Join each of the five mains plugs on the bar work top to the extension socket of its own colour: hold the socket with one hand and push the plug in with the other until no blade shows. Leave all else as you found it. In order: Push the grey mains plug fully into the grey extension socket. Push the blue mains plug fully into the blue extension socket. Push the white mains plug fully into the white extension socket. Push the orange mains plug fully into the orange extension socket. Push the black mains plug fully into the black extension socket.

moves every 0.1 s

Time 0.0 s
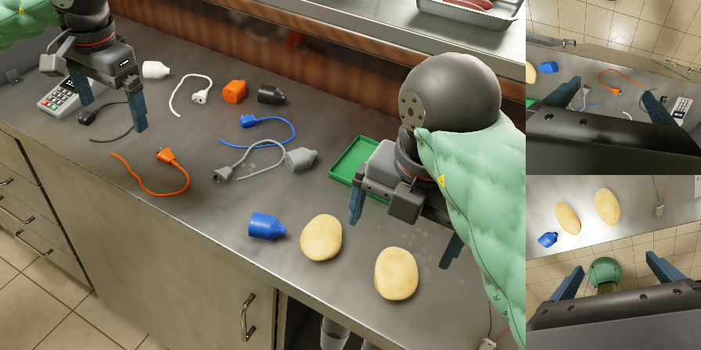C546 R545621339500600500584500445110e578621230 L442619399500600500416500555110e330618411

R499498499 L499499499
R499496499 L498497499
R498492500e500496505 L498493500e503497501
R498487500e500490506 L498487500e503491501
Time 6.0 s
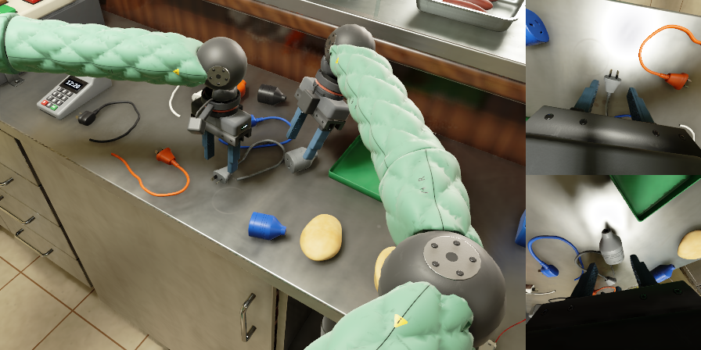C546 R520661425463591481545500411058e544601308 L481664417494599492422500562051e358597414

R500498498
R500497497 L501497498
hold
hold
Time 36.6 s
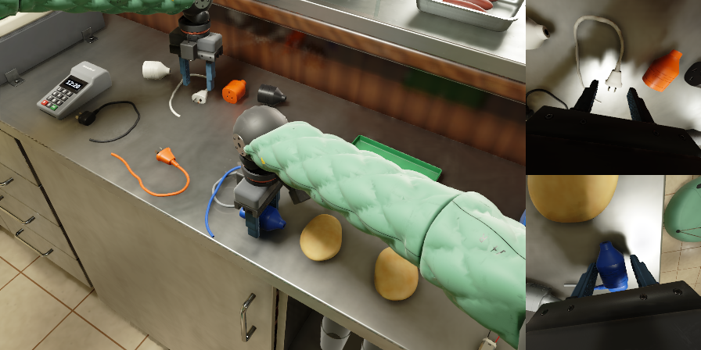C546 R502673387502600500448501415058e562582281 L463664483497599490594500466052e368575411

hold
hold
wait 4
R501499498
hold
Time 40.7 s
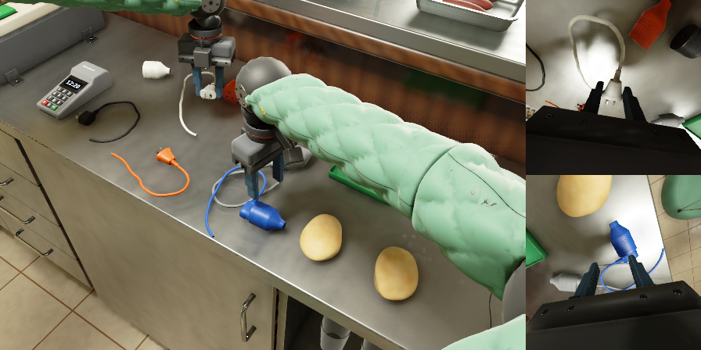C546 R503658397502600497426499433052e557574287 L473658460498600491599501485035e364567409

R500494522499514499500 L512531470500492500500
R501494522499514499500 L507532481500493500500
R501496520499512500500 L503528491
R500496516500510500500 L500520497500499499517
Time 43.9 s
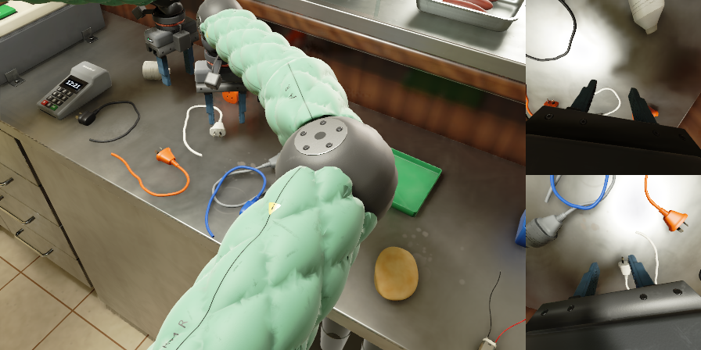C546 R483659443500600491400499492052e518580326 L453658482501600495569503572058e350571412

R487502519500507500500 L480495522501481501500
R490503516500507499500 L481495522501482501500
R491505513500506499500 L480496522502481501500
R493506510500505500500 L480497522502481501500
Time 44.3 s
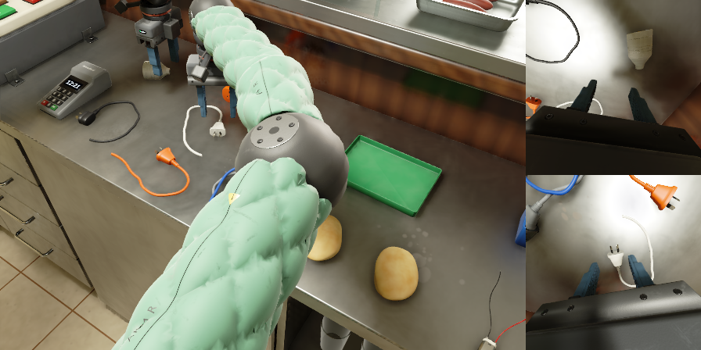C546 R478661451499599490400500504052e508585333 L443657493501600497543502590058e348571412

R496507505 L479497523501481501500
R499507501 L480497522501482501500e511525505
R500505498 L481499522502482501500e511527505
L481502521501482501500
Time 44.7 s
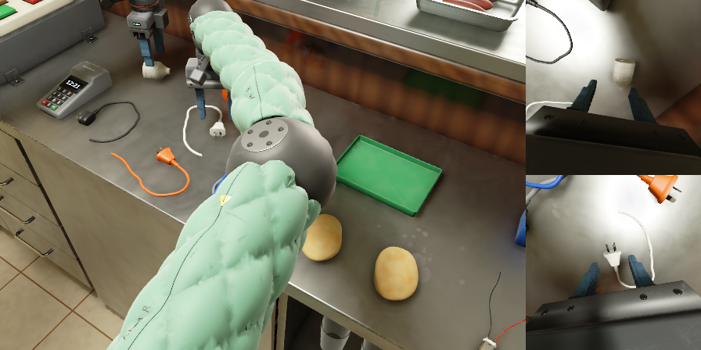C546 R477664453499599490400500505052e506587334 L435658503501600499518501598058e347575413

L485506515501486501500
R500498498 L491510508501491501500
L496508502501495500500
hold
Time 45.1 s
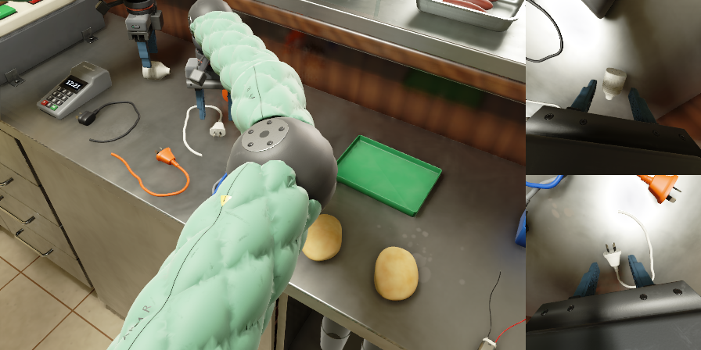C546 R477664453499599490400500505052e506587334 L431661507500600499506501600058e347578413

hold
hold
L500507499500501501500
L501517499501502501500
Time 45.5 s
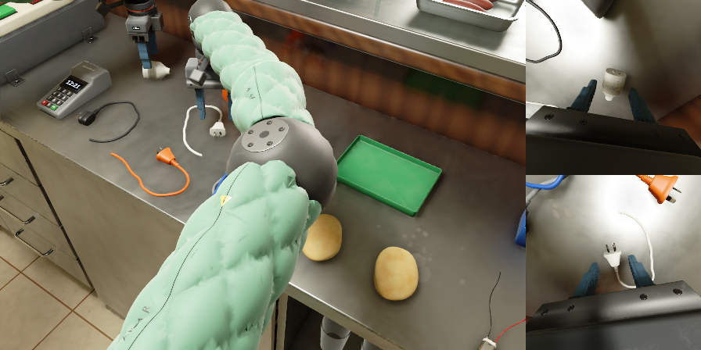C546 R477664452499599490400500505052e506587334 L431662507500600499506501600058e347579413

L501522498501503500500
L500519498
L499515498500501500500
L500510498
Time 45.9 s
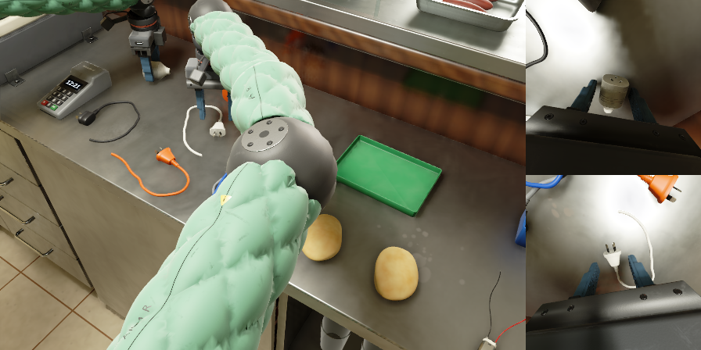C546 R477664453499599490400500505052e506587334 L431672507500600500509500600058e348583414

L501504498
hold
L500498498
L500498498500500500460
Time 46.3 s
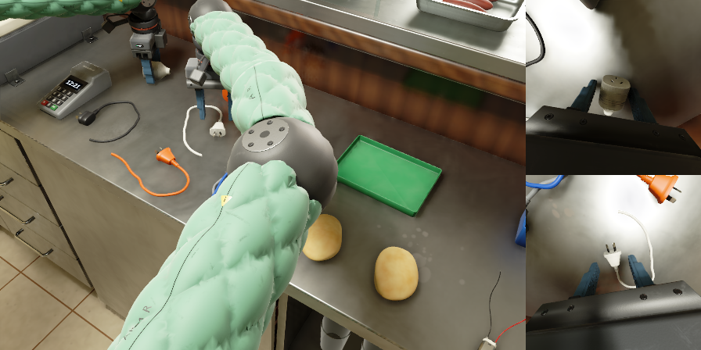C546 R477664453499599490400500505052e506587334 L432673507500600500509500600058e348584414

L500498498500500500460
L500498498501500500460
L499497498501500500490
L499497498500500500490
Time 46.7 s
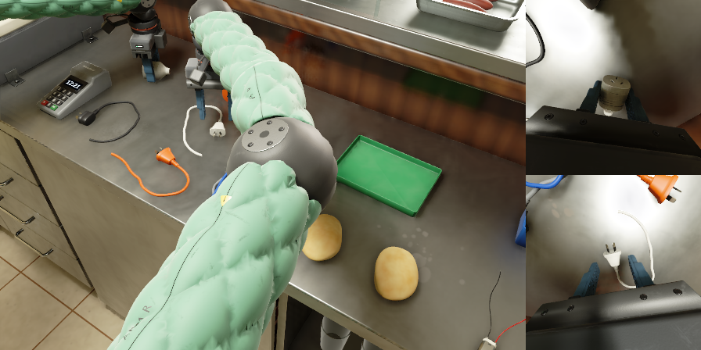C546 R477664453499599490400500505052e506587334 L432673507500600500509500600041e348584414

L500497499500500500490
hold
L500498498
hold
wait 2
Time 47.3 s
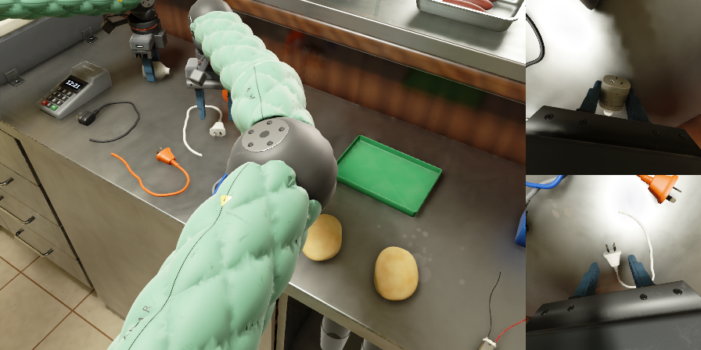C546 R477664453499599490400500505052e506587334 L432673507500600500509500600041e348584414

L500484498500501501500
L497472500500503501500
L487469504500508500500
L474475509500513500500
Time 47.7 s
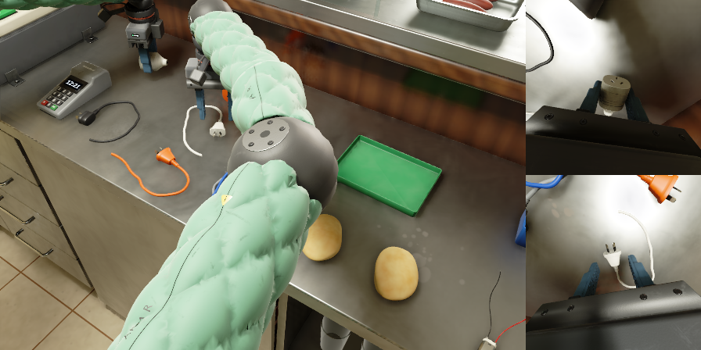C546 R477664453499599490400499505052e506587334 L430665508500600500515500599041e346581414

L463485514500516501500
L459493517501517501500
L457500517501517501500e499515503
L459504516500517501500e502517502
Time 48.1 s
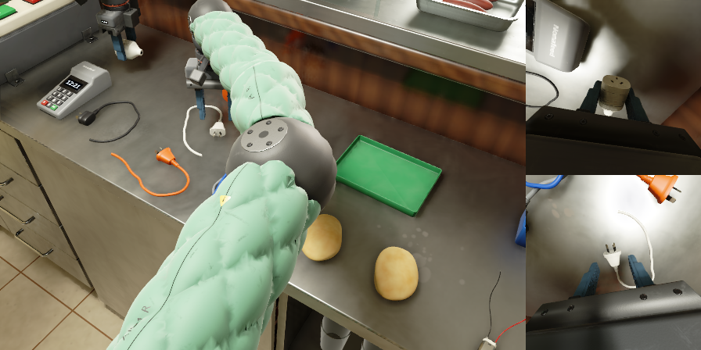C546 R477664453499599490400500505052e506587334 L413663515499600501538500592041e338581413

L468512511500515501500
L479520507501513501500
L490521502501507500500
R501498498500501500500 L497516500500503500517
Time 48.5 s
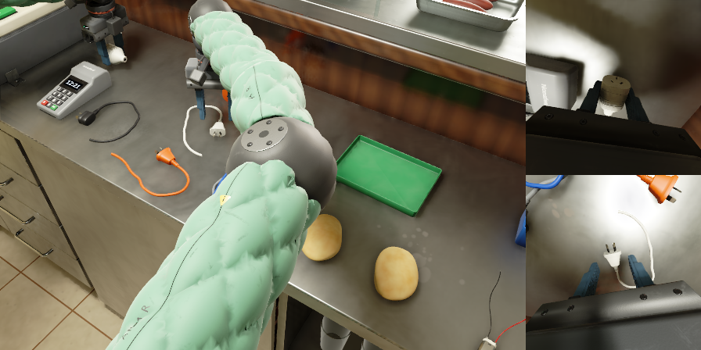C546 R477664453499599490400500505052e506587334 L404670519498600501554500584041e334586414

L499508498
hold
R500498498 L500497498
hold
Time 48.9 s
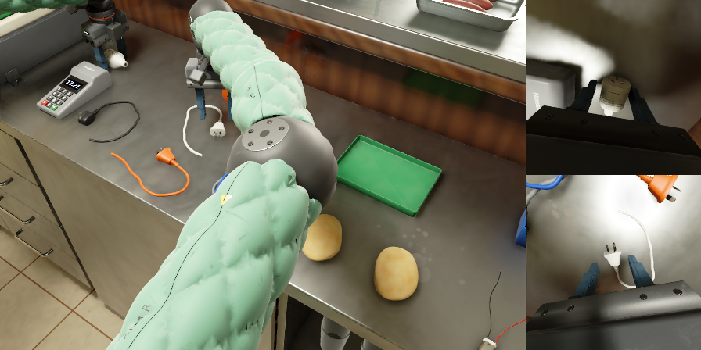C546 R477664453499599490400500506052e506587334 L403673519498600501555500584058e335587414

L500498498
R500499498
hold
L500497498
L500494498
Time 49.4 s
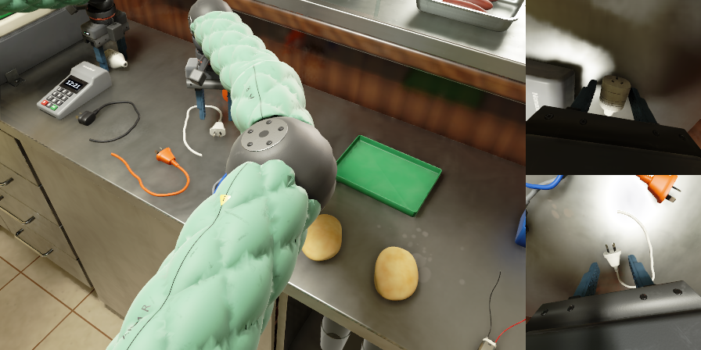C546 R477664453499599490400500506052e506587334 L403673519498600501555500584058e335587414

L500483498
L499473498502500502500
L498474499505500506500
L498483500507500510500
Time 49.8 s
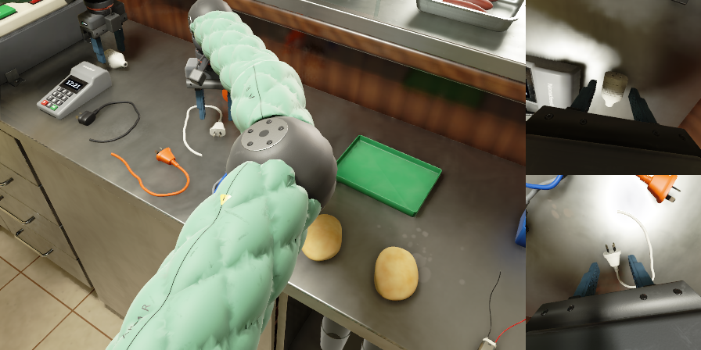C546 R477664453499599490400500506052e506587334 L403667519496600502555500584058e334582413

L498488500509500514500
R501499499 L498489500510500515500e523505502
L498487500510500515500e522509503
L497489499510499515500e522511503
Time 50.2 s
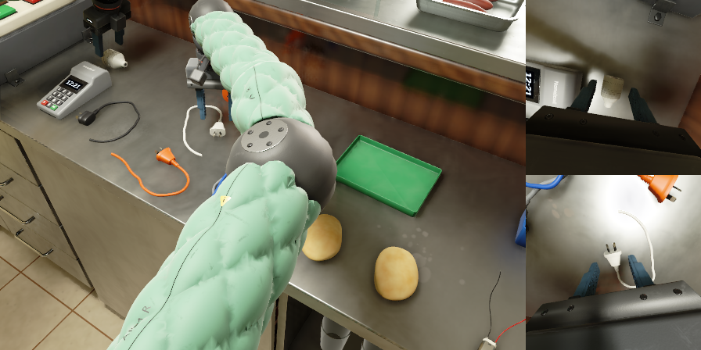C546 R477664453499599490400499506052e506587334 L402661520475595517555500584058e337579413

L500488498510500516500e527507502
L501489497510500516500e528508502
L503490497510500516500e527513502
L504493496510500515500e526518503
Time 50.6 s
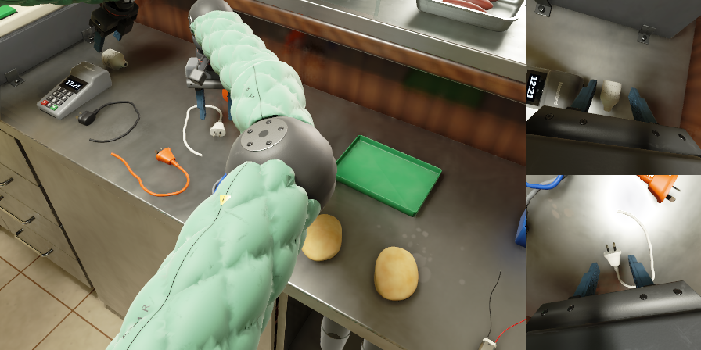C546 R477664453499599490400500506052e506587334 L402657520455584530555500584058e341578413

L505496496510500515500e528520503
L504497496511500516500e530517502
L503499497511500516500e530520502
L502501497509500514500e528525503
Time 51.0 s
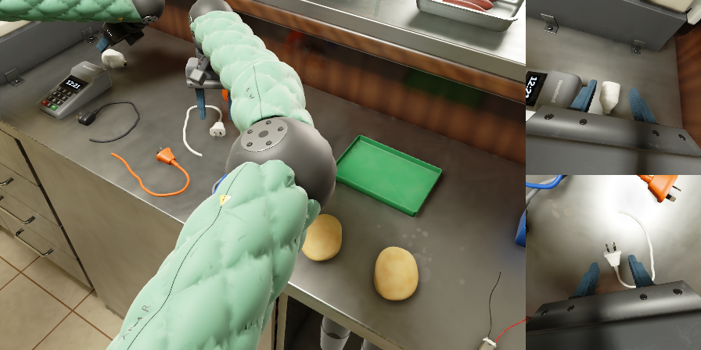C546 R477664453499599490400500506052e506587334 L404657519438567542555499584058e347581414

L500505498507500511500
L499507499505500508500
L500505498
hold
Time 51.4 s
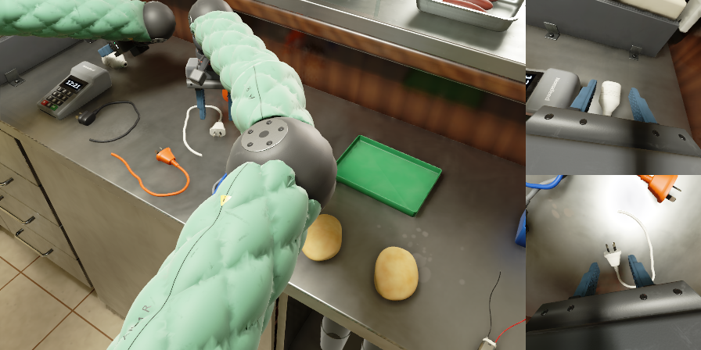C546 R477664453499599490400500506052e506587334 L404660519431556546555500584058e351585414

hold
L499497498
hold
hold
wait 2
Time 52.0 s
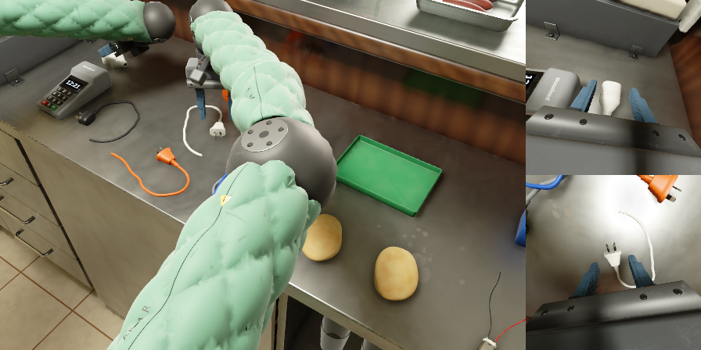C546 R477664453499599490400500506052e506587334 L404660519431556546555500584058e351585414

L499498498
hold
hold
hold
R500506497 L499506500
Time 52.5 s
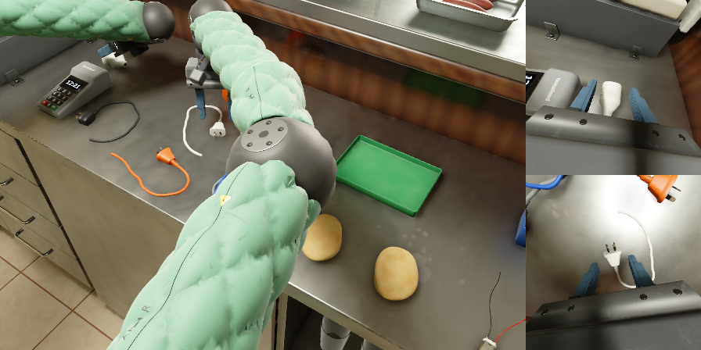C546 R477664453499599490400500506052e506587334 L404660519431556546555500584058e350585414

R500514496 L497515501
R500518496 L496519502500499501500
R500516497 L495516502
R500513497 L496513500
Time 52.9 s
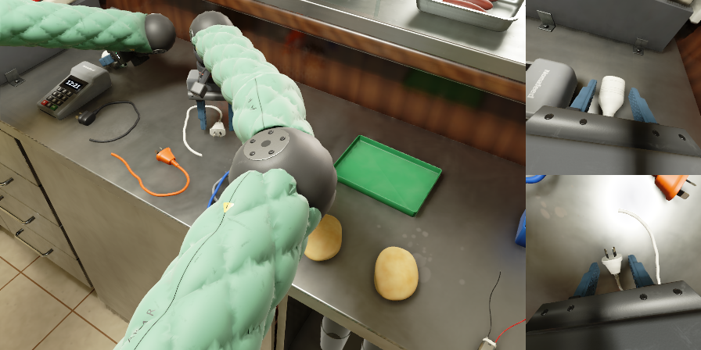C546 R477672452499599490400500506052e506591334 L402669520430555545554500584058e352589414

R500509497 L497509499
R500503497 L499503499
hold
hold
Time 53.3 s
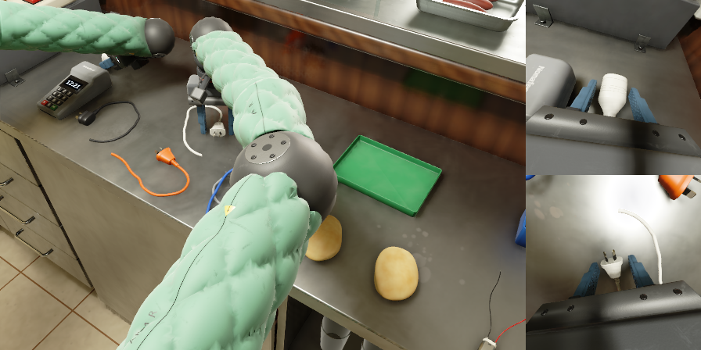C546 R476674452499599490400500506052e506592334 L402671521430555545554500584058e352591415

R501499499500500500460 L500498498500500500460
R501499499500500500460 L500499498500500500460
R500498498500500500460 L499498498500500500460
R500498498500500499490 L499498498500500500460
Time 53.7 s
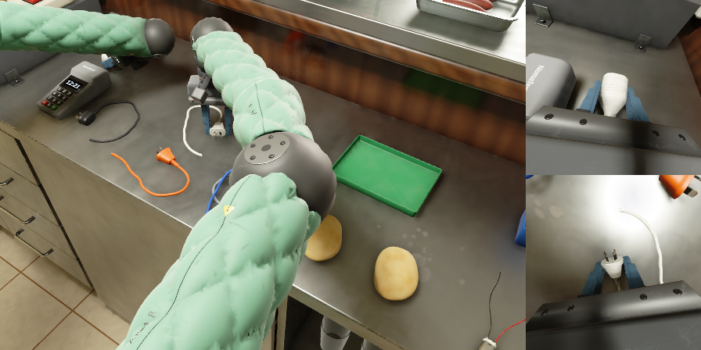C546 R477674452499599490400500506035e506593335 L401671521430556545554500584041e352591415

R500498498500500500490 L500497499500500500490
R500498498500500500490 L500497498500500500490
L500497498500500500490
hold
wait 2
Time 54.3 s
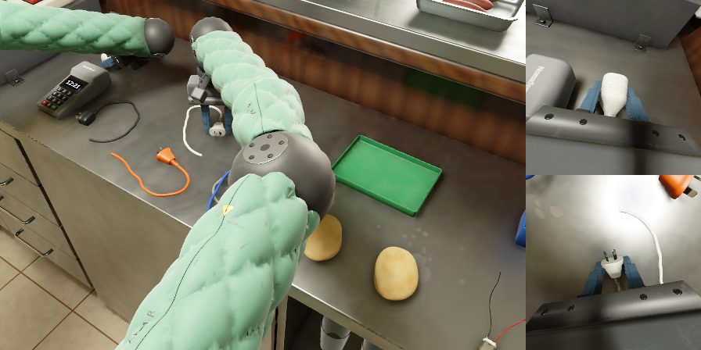C546 R477674452499599489400500506035e506593335 L401671521430556545554500584041e352591415

hold
hold
hold
R501498497 L501497498
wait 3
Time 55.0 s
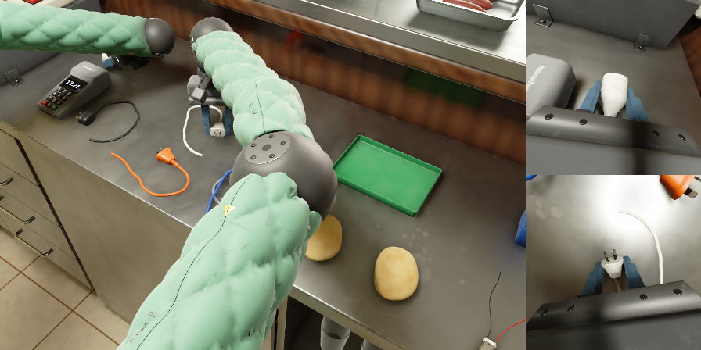C546 R477674451499599489400500506035e506592334 L402671520430556545554500584041e352591415

R500490498 L501483498501501500500
R500481498 L503468495501503501500
R500473498 L509462483501509501500
R500471498 L517467470501515502500
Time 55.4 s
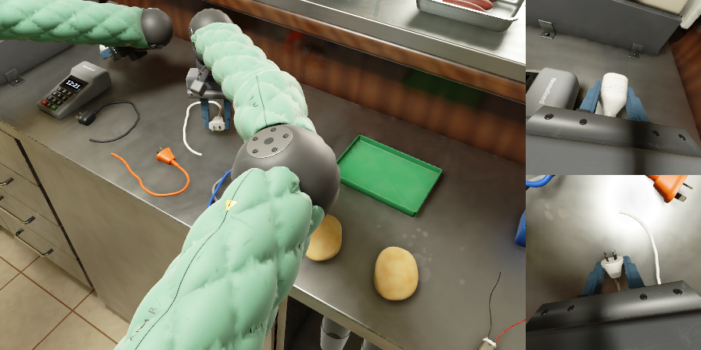C546 R477670452499599489400500506035e507589334 L403663520431555548557500582041e347584414

R501468498 L523473461501518503500e480489498
R501469498 L526478459501519503500e483496499
R501472499502501501500 L527482458501519503500
R500473500503502501500 L528482456501519503500
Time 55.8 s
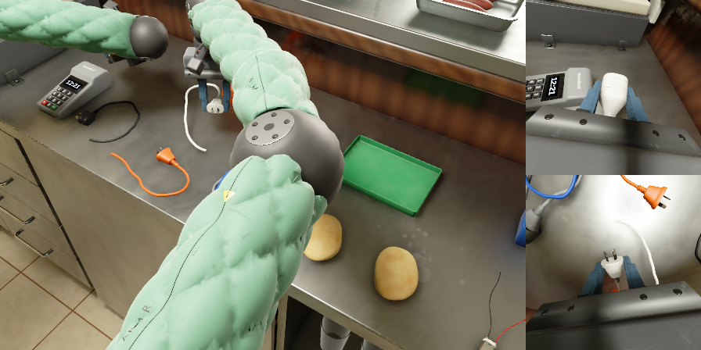C546 R477656451499600491400500506035e507583333 L414652502447551568579501561041e335576412

R500472500504504501500e493492502 L529482454501519503500
R497471500506506501500 L529482453502520502500
R496467501507507501500 L529481453502520502500
R495468500507507502500 L529481453501520503500e499489497
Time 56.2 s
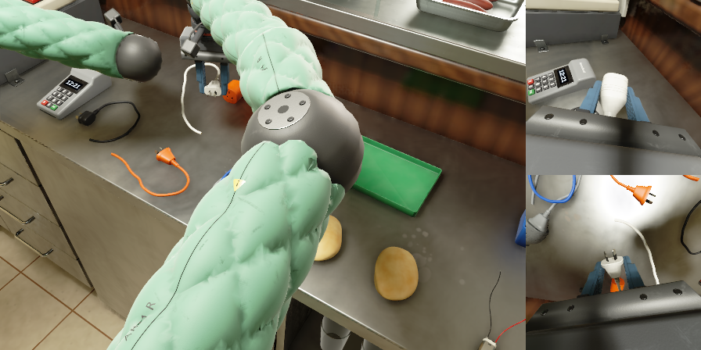C546 R476645452497600498401498514035e510575330 L425645483467548581593503537041e329570410

R492468502507507502500 L530482453501520503500e502488497
R490471502507507502500 L530483453501520503500e502489497
R486472503507507502500 L529483453501519503500e502491498
R483476503507507502500 L529483454501519502500e503491498
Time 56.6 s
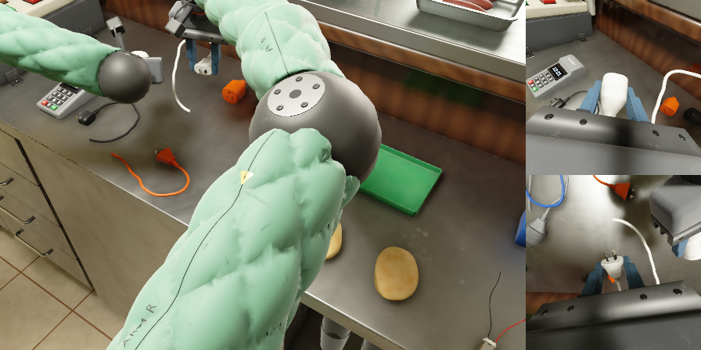C546 R472633454495600509403493523035e512568327 L438638464489546588599507509041e327563408

R481478501507506502500 L529483453502520502500e504489497
R481482498506505502500 L529482453502520502500e505490497
R485487493505505501500 L529482454501519503500e506492498
R489492490504504501500 L528483460501517503500e507494499
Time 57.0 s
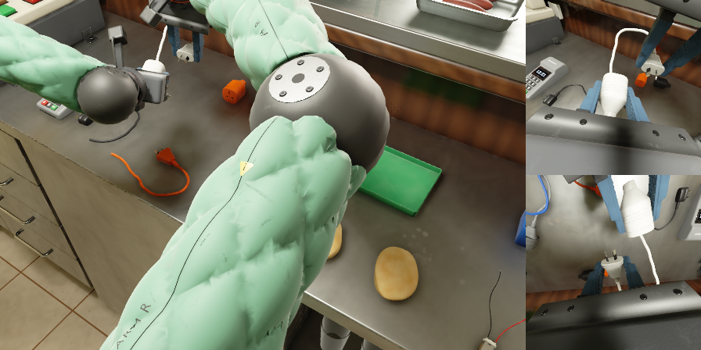C546 R465626454494598517405489530035e513562324 L448632447510544589598510484041e327557406

R493497488 L523487474501513502500e507497500
R495500489 L518490489501508500500e507499501
R497500493 L510494497500504500500
R499499496 L503497499
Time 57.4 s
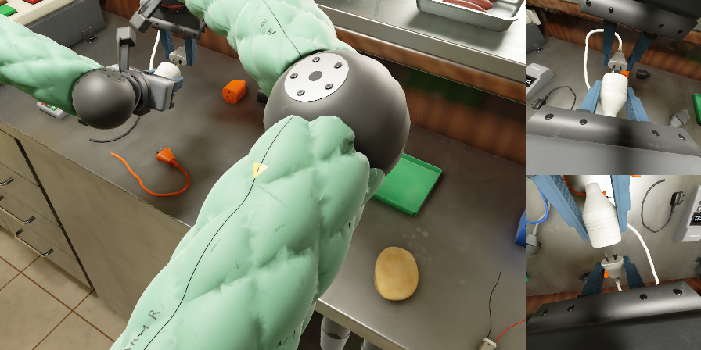C546 R461626450494598520406488532035e515560322 L457628438524543587594512468041e329554406

hold
hold
hold
hold
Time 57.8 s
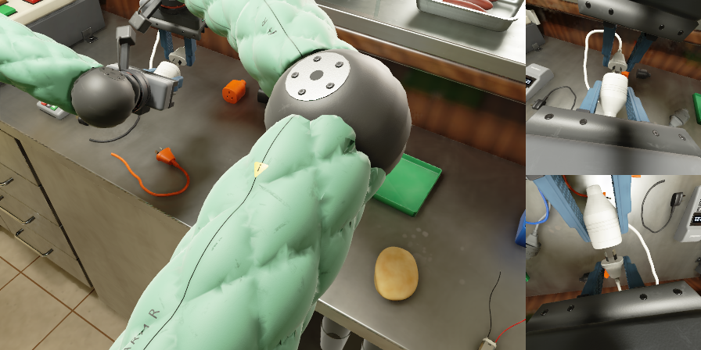C546 R461625450494598519406488532035e516560322 L457628438524543587594512468041e328554406

hold
L501499499
hold
hold
L500498498
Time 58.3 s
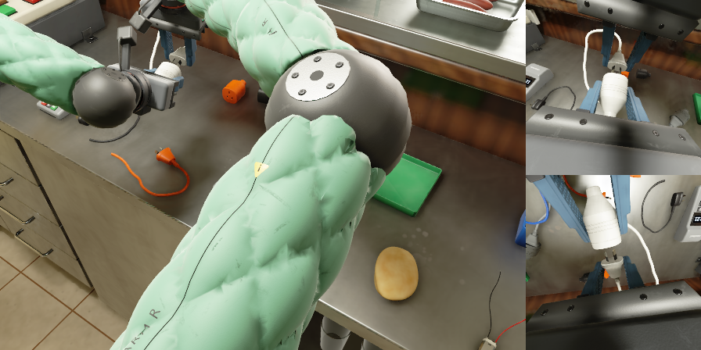C546 R461626450494598519406488532035e516560322 L457628438524543587594512468041e329554406

hold
R500498497499501500500
R500498496496501500500
R499499495496500500500
R499499494
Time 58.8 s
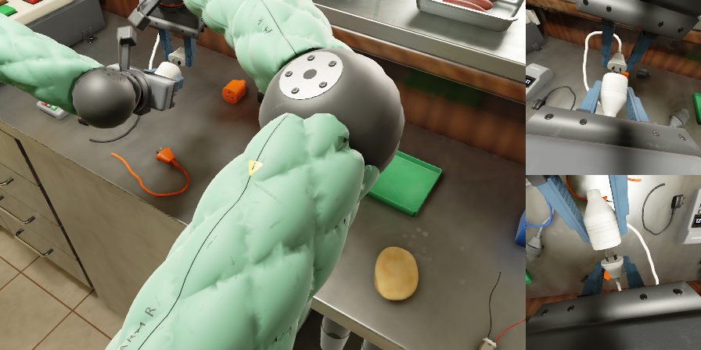C546 R461626449494599515406489533035e514560323 L457628438524543587594512468041e329554406

R499499494
R500498494
R499498494
R499499494
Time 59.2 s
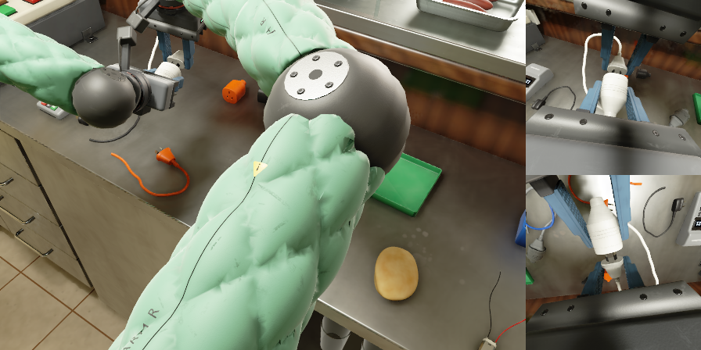C546 R461626447494599515406489533035e516560322 L457628438524543587594512468041e329554406

R498499494
R498499494
R499498495
hold
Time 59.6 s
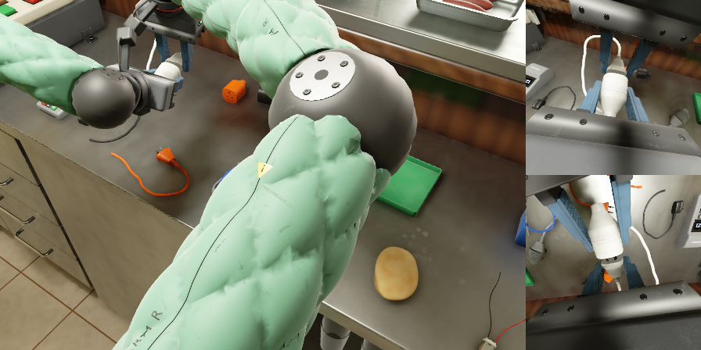C546 R460626446494599516406489533035e516559321 L457628438524543587594512468041e329554406

R500498497499500500500
hold
R499498497
R499498495
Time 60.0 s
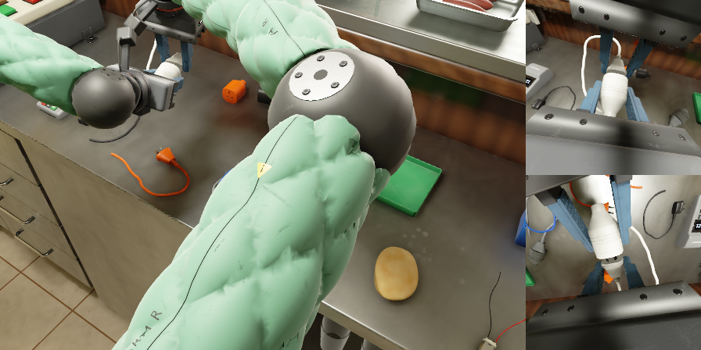C546 R460626446494599515406489533035e516560322 L457628438524543587594512468041e329554406

R498498493
R497499490
R496499489
R497499489
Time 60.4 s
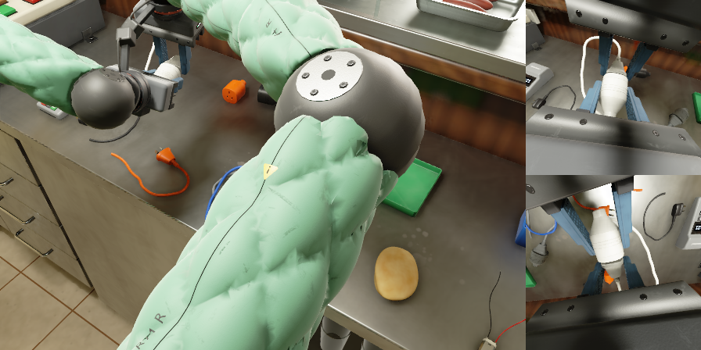C546 R460626444494599516406489533035e518559320 L457628437524544587594512468041e329554406

R496499488
R495500487
R495500487498500501500
R495500488
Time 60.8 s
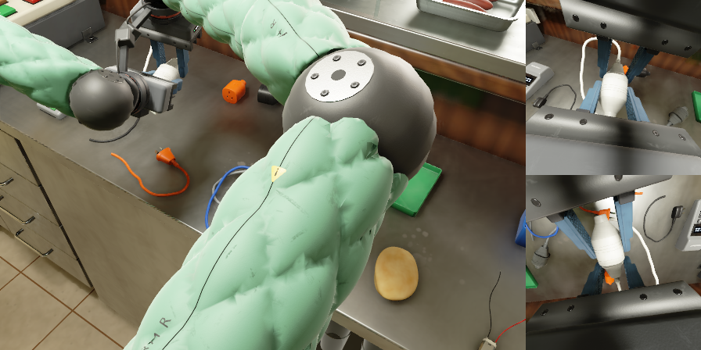C546 R459626442494598517406489533035e519558319 L457628436524544587594512468041e328554406

hold
R497499493
R498499498
R500499501
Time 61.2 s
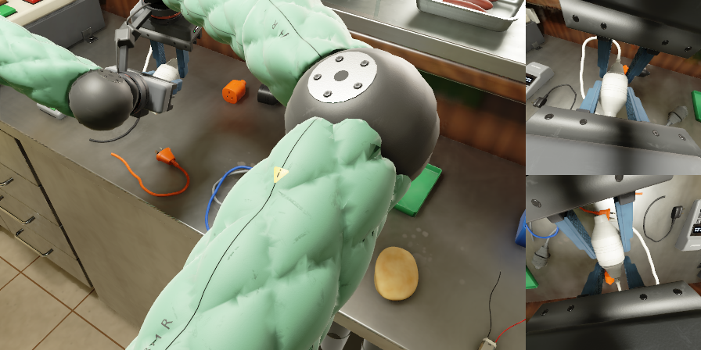C546 R459626442494598517406489533035e519558319 L457628436524544586594512468041e328554406

R501499504
R502498504
R502497503
R502497502
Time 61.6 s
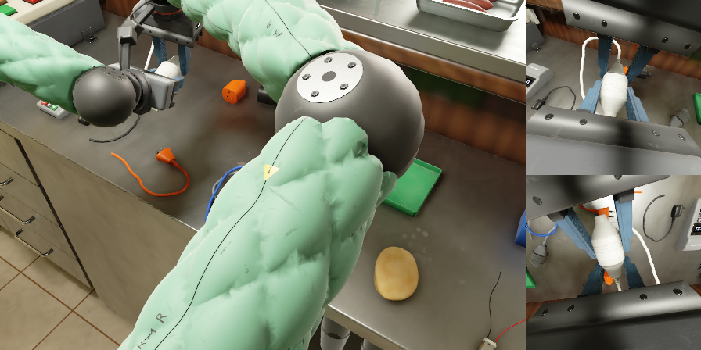C546 R459627444494599515406489533035e518559321 L457628438524544587594512468041e329554406

hold
R501497499
R500498497
R500498496
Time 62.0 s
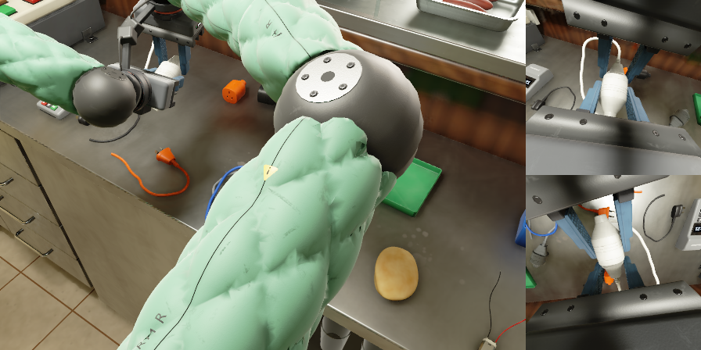C546 R459626444494599514406489533035e518559321 L457628438524543587594512468041e329554406

R500498497
hold
hold
R500498498500500500517
R500495498 L500498498
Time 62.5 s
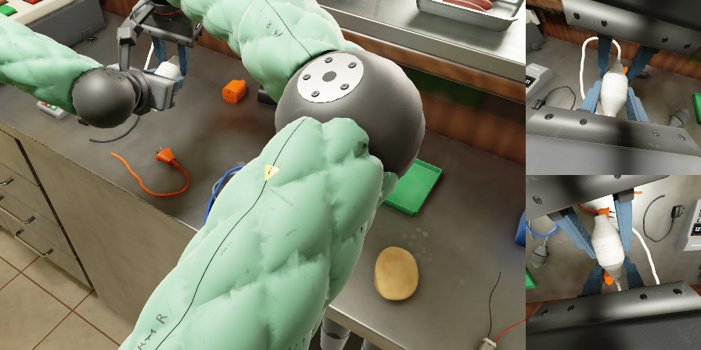C546 R459626443494599515406489533035e518559320 L457628438524543587594512468041e329554406

R501484496501501500500
R504473493501503500500
R512473486500507501500
R521482479498512501500 L500498499
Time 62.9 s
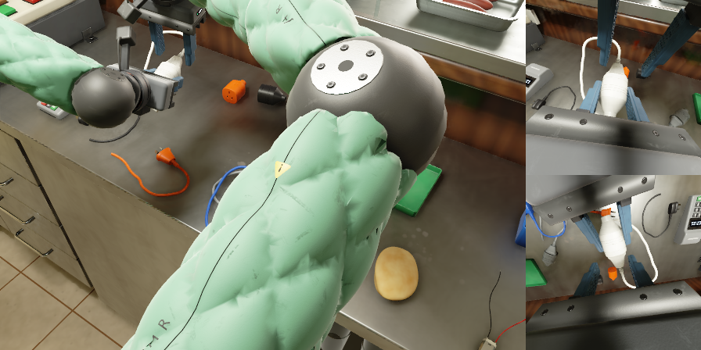C546 R462618440494599515409488540052e520555317 L457628438524543587594512468041e329554406

R529495474498516502500 L498502509500495499500
R533504472498517502500e522500482 L494507520500488499500
R534511472498517502500e522502482 L492510528500484498500
R533511473498518502500e522503482 L491511532500482498500
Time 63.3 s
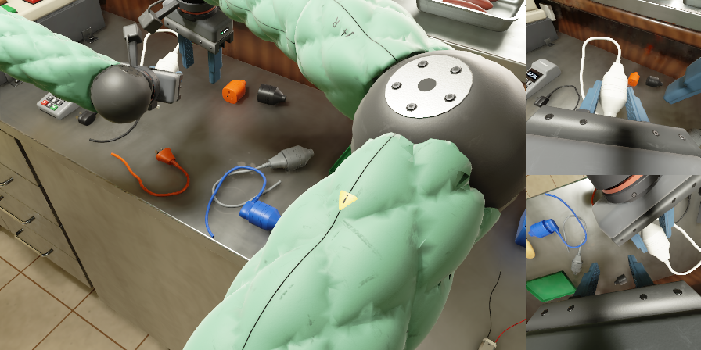C546 R476620429495599514422487561052e530551307 L454631447510543590598510485041e332557407

R533512472498518502500e523505481 L490511532499482498500
R534512471498518502500 L489510532499481498500
R533512471498517502500 L489510531499481498500e525516506
R533512471498518502500 L490510531500481498500e527516506
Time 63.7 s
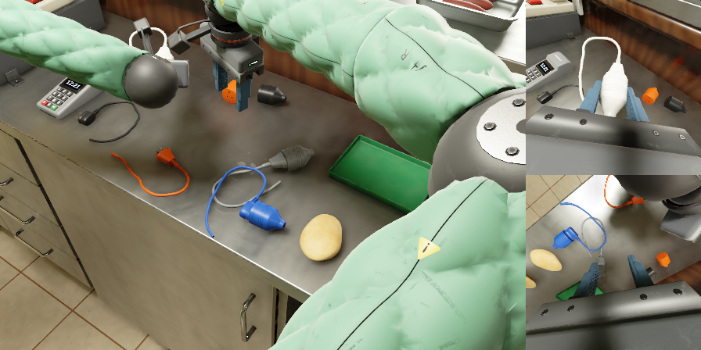C546 R490626418496599513441487580052e541550296 L450637462486545588599507512041e339562409

R533512472498518502500 L491511530500482498500e527519506
R533512472498518502500 L490511531499482498500e527519505
R532512473498517502500 L490511530499482498500
R530511474498516502500 L490510530500482498500
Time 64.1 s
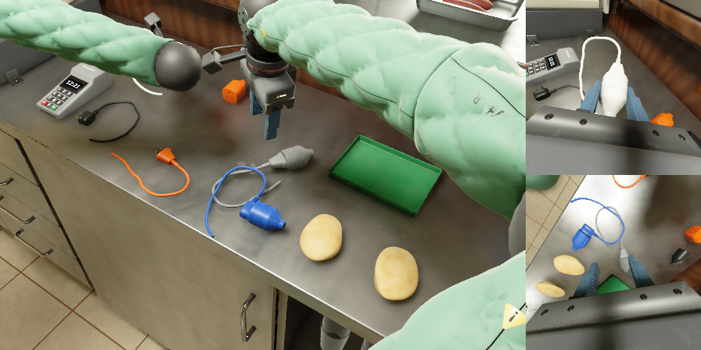C546 R504632407496599511464488592052e550551285 L446642475465547581593504537041e347567411

R525509477499513502500 L491511529499482498500
R520507482499510501500 L491511530499482498500
R511503490499506501500 L491511529500482498500
L491511530500482498500
